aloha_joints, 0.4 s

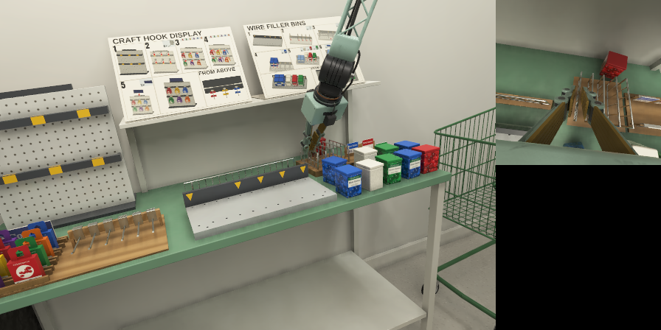R joints -37 47 109 76 -21 -44, 813 445 98, 57 0 -82, 1 -100 0, 16. Torso joints 151. Base. Camera -180 981 425, 91 -26 -32, -31 -94 -12
[-0.645, 0.824, 1.901, 1.325, -0.360, -0.765, 0.09, 0.151, 0.000, 0.000, 0.000]

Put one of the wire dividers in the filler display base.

[-0.644, 0.837, 1.901, 1.284, -0.364, -0.723, 0.09, 0.151, 0.000, 0.000, 0.000]
